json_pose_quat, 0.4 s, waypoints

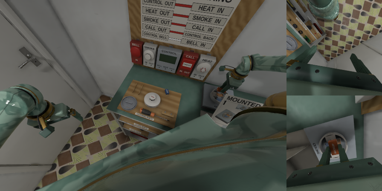R 267 -661 957, -1 1 -100, 72 -69 -2, 25. L 359 230 1050, 0 0 -100, 0 100 0, 110. Base. Camera 90 -27 1512, 50 -21 -84, -38 -92 0
{"right": {"position": [0.267, -0.661, 0.957], "rotation": [0.008, -0.919, -0.394, 0.001], "gripper": 0.025}, "left": {"position": [0.359, 0.230, 1.050], "rotation": [0.000, 0.000, 1.000, 0.000], "gripper": 0.110}, "base": [0.000, 0.000, 0.000]}

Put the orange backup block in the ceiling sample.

{"right": {"position": [0.263, -0.683, 0.935], "rotation": [0.003, -0.916, -0.401, 0.002], "gripper": 0.000}, "left": {"position": [0.359, 0.231, 1.050]}}
